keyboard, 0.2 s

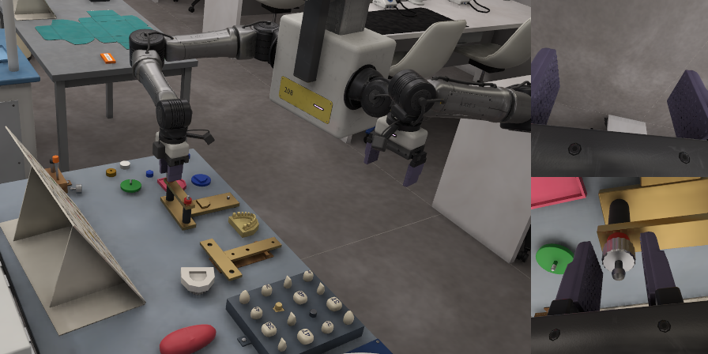R -147 844 1359, 0 100 0, 56 0 -83, 35. L 345 602 1082, 0 100 0, -68 0 74, 94. Base. Camera 948, 7 52 85, 99 -13 0

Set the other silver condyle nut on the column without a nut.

R> d1 r12 w1
